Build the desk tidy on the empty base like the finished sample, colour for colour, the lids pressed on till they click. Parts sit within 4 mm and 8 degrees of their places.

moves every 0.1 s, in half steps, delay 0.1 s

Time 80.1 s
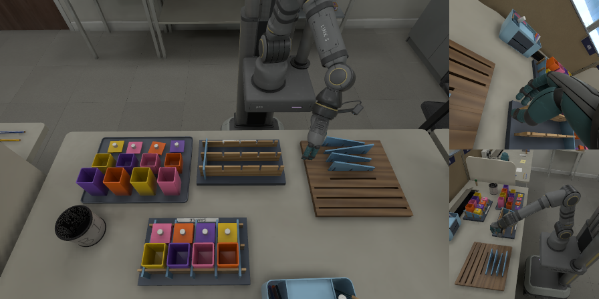C557 R565644343497600499461498408016t513525604i520554605m505554605e549567435

R629504495502452496500
R622506496502454496500
R597510498502462496500
R568514499502472496500
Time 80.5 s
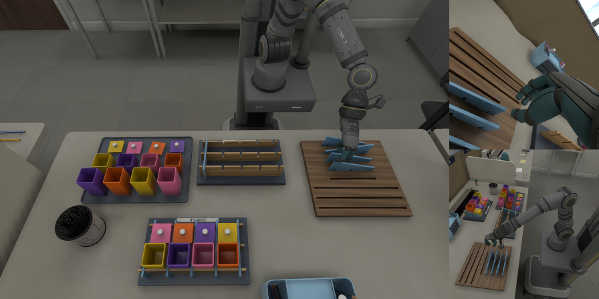C557 R588645342499600500489499401016t513525604i520554605m505554605e552569430

R538518498500482497500
R517518498502490499500
hold
hold
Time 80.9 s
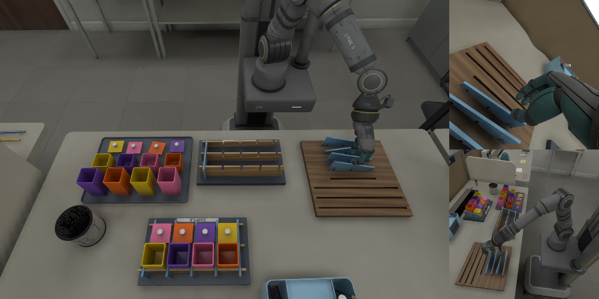C557 R595648342500600500499500400016t513525604i520554605m505554605e553570428

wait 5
R497500500
hold
hold
hold
R499516498
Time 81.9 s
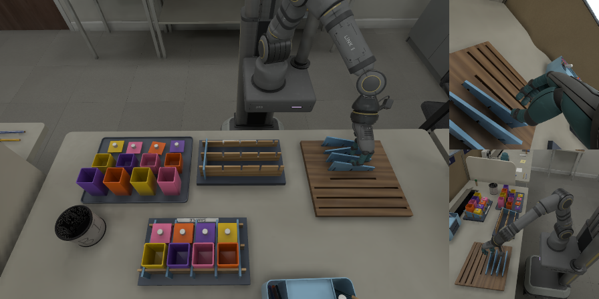C557 R595648342500600500500500400016t513525604i520554605m505554605e553570428

R500534500499498498500
R500550500
R498554501
R497548500500500500500
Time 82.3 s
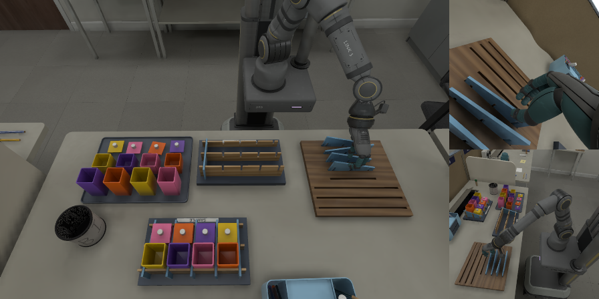C557 R595654342500600500500500400016t513525604i520554605m505554605e554570426

R498540501
R500522500
hold
R499502498
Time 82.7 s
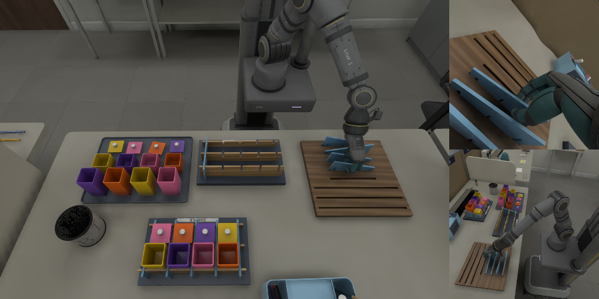C557 R595661342500600500500500400016t513525604i520554605m505554605e556572424

hold
hold
Rt500502500i500498500m500497500
Rt500504500i500495500m500495500
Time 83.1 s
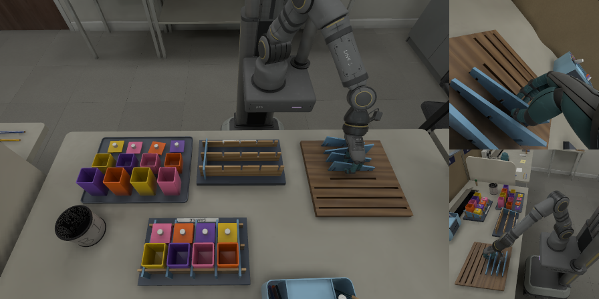C557 R595661342500600500500500400016t513525604i520554605m505554605e556572423

Rt500504500m500495500
Rt499504500i500495500m500495500
Rt499504500i500495500m500495500
Rt500504500i500495500m500495500
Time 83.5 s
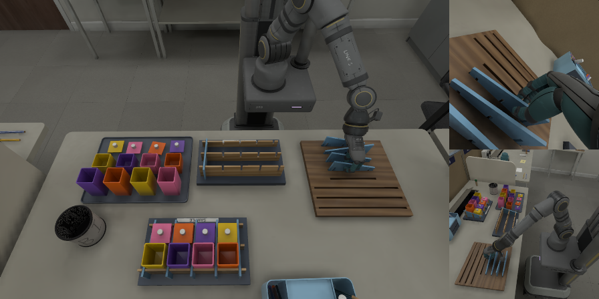C557 R595661342500600500500500400004t513530604i520547605m505547605e556572423

Rt500504500i500495500m500495500
Rt501508497i499496498m500496498
Rt503525488i497489494m499489493
Rt506538475i495482489m498482487
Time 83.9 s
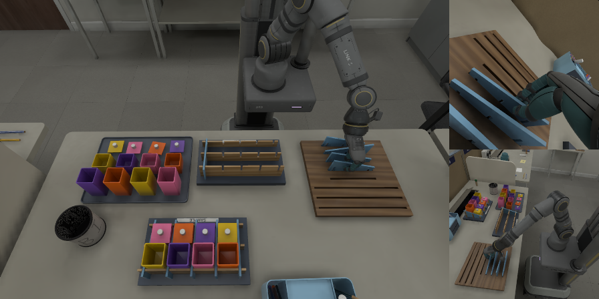C557 R595661342500600500500500400000t513532604i520545605m506544605e556572423

R498494501t507539472i495480488m497480486
R498472501t507539472i494479488m497479486
R497446500
R487430501500496500500t507538473
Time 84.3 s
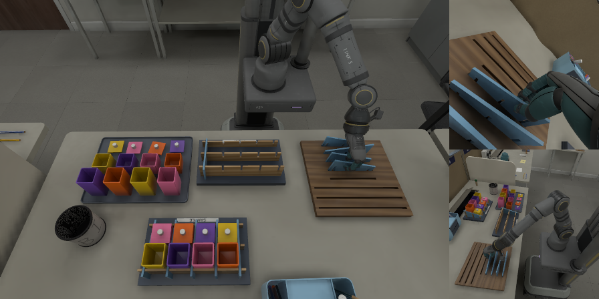C557 R595657342500600500500500400000t513534603i520545605m505544605e555571425

R473428500500492500500m498479485
R457440500500482500500
R443456502500474497500
R433470503500466497500
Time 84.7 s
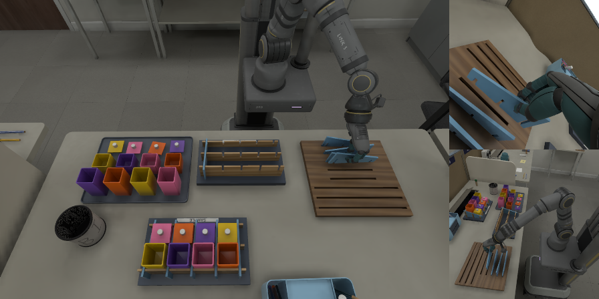C557 R590647342500600500507500400000t513534603i520545605m505545605e552569430

R428478502499460498500
R425482502499456498500
R423486501499454498500
R423488501497454497500
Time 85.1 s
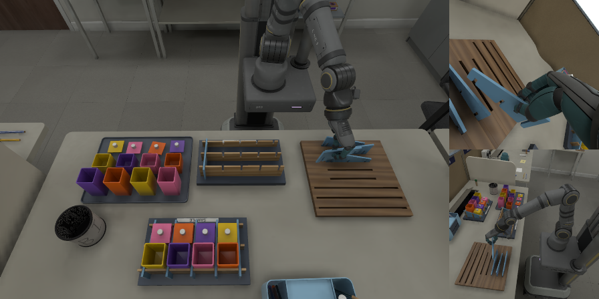C557 R578643343501600500530499405000t513534603i520545605m505545605e546567436

R423490501497454497500
R423488501496454498500
R425488502496452498500
R425488502497452497500e460506482
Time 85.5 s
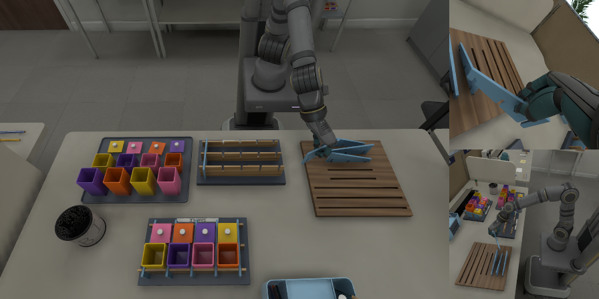C557 R564642343503600498554497416000t513534603i520544605m505544605e542566437

R423490501499454498500
R422490502499454498500
R422490502499454498500
R422490502497454497500
